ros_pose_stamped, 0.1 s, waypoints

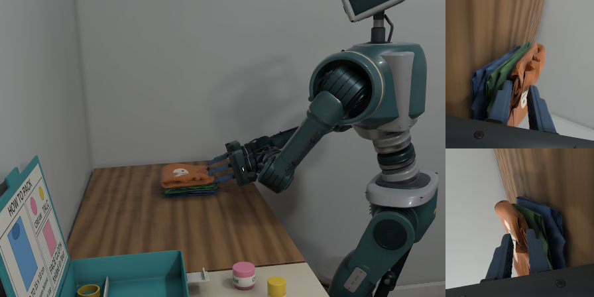R 621 -54 63, 72 63 -28, -22 -17 -96, 19. L 551 51 63, 84 47 -29, 25 14 96, 22. Base. Camera -339 1463 579, 50 -83 -24, -86 -51 -3
right_pose: {position: {x: 0.6205, y: -0.0537, z: 0.0627}, orientation: {x: -0.725, y: 0.337, z: -0.243, w: 0.549}}
right_gripper: {position: 0.0194}
left_pose: {position: {x: 0.5511, y: 0.0506, z: 0.0630}, orientation: {x: 0.407, y: 0.692, z: 0.514, w: 0.302}}
left_gripper: {position: 0.0219}
base: {forward: 0.0000, left: 0.0000, turn_left: 0.000}

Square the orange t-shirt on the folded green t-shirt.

right_pose: {position: {x: 0.6123, y: -0.0606, z: 0.0628}, orientation: {x: -0.728, y: 0.339, z: -0.240, w: 0.546}}
left_pose: {position: {x: 0.5430, y: 0.0435, z: 0.0636}, orientation: {x: 0.406, y: 0.697, z: 0.509, w: 0.300}}
left_gripper: {position: 0.0220}
base: {forward: 0.0002, left: 0.0004, turn_left: 0.000}
